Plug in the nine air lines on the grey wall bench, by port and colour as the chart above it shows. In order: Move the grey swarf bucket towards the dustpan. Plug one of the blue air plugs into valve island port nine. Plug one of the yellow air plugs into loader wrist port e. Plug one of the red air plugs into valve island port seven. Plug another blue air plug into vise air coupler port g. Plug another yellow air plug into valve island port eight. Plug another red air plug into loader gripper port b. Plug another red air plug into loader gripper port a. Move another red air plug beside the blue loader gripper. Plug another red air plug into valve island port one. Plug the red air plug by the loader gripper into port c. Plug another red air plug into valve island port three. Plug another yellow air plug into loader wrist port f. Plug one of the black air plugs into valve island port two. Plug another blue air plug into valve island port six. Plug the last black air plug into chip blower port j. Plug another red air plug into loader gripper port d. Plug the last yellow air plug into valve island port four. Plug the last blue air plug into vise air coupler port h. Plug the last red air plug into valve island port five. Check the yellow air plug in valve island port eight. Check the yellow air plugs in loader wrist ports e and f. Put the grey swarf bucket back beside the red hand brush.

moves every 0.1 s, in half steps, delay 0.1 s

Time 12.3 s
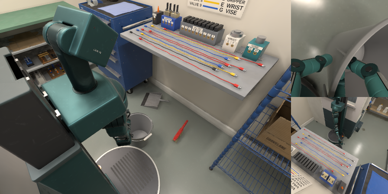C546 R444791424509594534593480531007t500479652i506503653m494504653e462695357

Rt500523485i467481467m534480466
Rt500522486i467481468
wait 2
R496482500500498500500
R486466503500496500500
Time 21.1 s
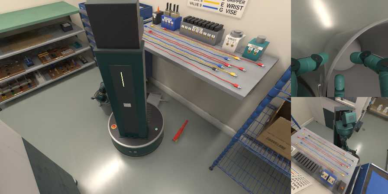C546 R380782507477594526527480594042t500470652i525515652m475515652e450694481

R500450500
R500480500
hold
hold
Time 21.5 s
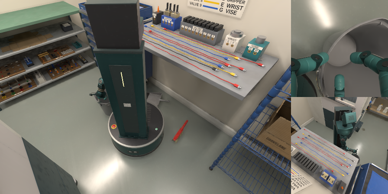C546 R380771507477594526527480594042t500470652i525515652m475515652e454695479

R500500500
R500494500
R500486500e500486500
R500476500e499474502
R499466502e497462501
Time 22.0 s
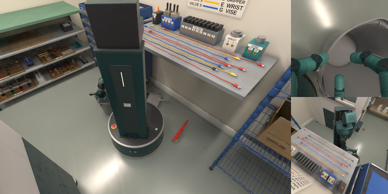C546 R380769507477594526527480594042t500470652i525515652m475515652e454693479

R500458500e500458500
R500450500e500456500
R500446500e503456499
R500450500e503456499
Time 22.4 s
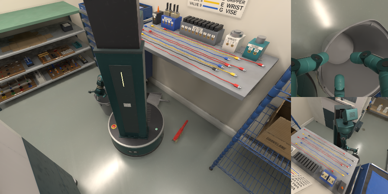C546 R380760507477594526527480594042t500470652i525515652m475515652e454684479

R500452500e500456500
R500458500e500456500
R500458500e500456500
R500456500e500456500
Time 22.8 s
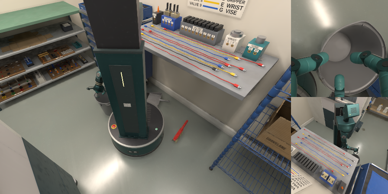C546 R380751507477594526527480594042t500470652i525515652m475515652e454677479

R500454500e500456500
R500456500e500456500
R500456500e500456500
R500458500e500456500
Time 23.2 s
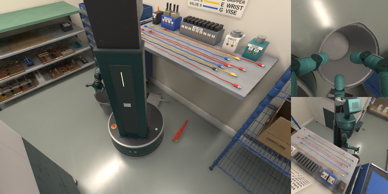C546 R380742507477594526527480594042t500470652i525515652m475515652e454668479

R500456500e500456500
R500458500e500456500
R500456500e500456500
R500456500e500456500
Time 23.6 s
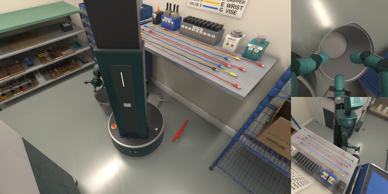C546 R380733507477594526527480594042t500470652i525515652m475515652e454659479

R500456500e500456500
R500456500e500456500
R500456500e500456500
R500458500e500456500
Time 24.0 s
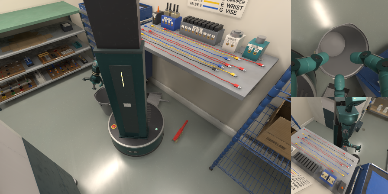C546 R380723507477594526527480594042t500470652i525515652m475515652e454648479

R500458500e500456500
R500456500e500456500
R500458500e499456502
R500468500e497456503
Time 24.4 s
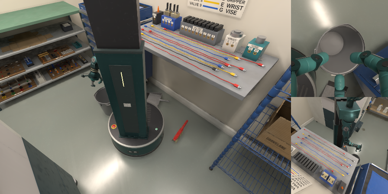C546 R380715507477594526527480594042t500470652i525515652m475515652e454641479

R500478500e497466503
hold
hold
R500498500
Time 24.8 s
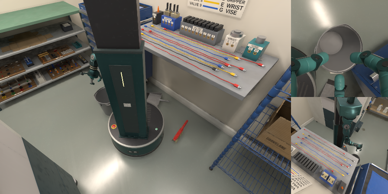C546 R380711507477594526527480594042t500470652i525515652m475515652e454634479

hold
hold
hold
R500496500
R500488500e500488500
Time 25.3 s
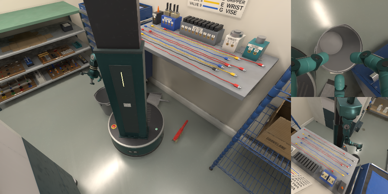C546 R380710507477594526527480594042t500470652i525515652m475515652e454635479

R500478500e499476502
R500470500e499466502
R500462500e500462500
R500450500e503458499
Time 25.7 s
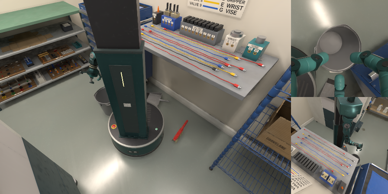C546 R380706507477594526527480594042t500470652i525515652m475515652e454631479

R500444500e503456499
R500448500e503456499
R500454500e500456500
R500458500e500456500
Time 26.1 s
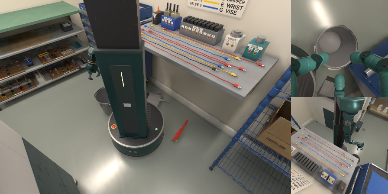C546 R380696507477594526527480594042t500470652i525515652m475515652e454622479

R500456500e500456500
R500454500e500456500
R500456500e500456500
R500458500e500456500
